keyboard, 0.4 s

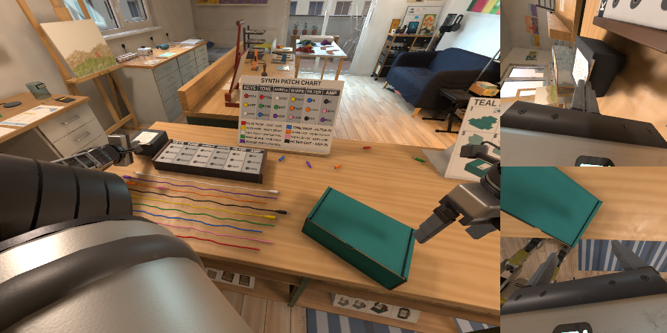R 377 329 176, 0 100 0, 100 0 8, 100. L -468 437 629, -1 35 94, -6 93 -35, 0. Base. Head 43 42. Camera 524, 0 67 74, 100 0 0

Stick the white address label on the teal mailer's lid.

L> a1 r17 s6 x1
